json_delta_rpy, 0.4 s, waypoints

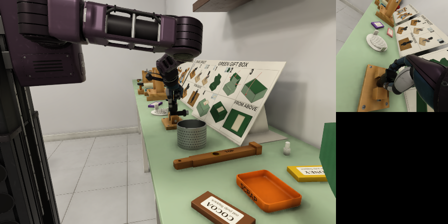R 453 146 91, 0 1 -100, 58 81 0, 27, tips 13 19 104, 23 57 105, 9 61 105, -8 33 49, -18 33 44. Base. Camera 170 -701 296, 28 92 -26, 95 -30 -4

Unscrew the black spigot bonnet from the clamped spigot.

{"arm": {"position": {"x": -0.9, "y": -0.3, "z": 0.0}, "rotation": {"roll": -0.1, "pitch": 0.1, "yaw": 16.5}, "grip": 0.13, "thumb": {"thumb_x": 5.8, "thumb_y": 40.9, "thumb_z": -21.0}, "index": {"index_x": -5.8, "index_y": -22.0, "index_z": -8.0}, "middle": {"middle_x": -4.8, "middle_y": -24.0, "middle_z": -10.0}, "ring": {"ring_x": 0.0, "ring_y": 1.0, "ring_z": -1.3}, "little": {"little_x": 0.1, "little_y": 1.0, "little_z": -1.3}}, "base": {"forward": 0.1, "left": -0.2, "turn_left": 0.0}}
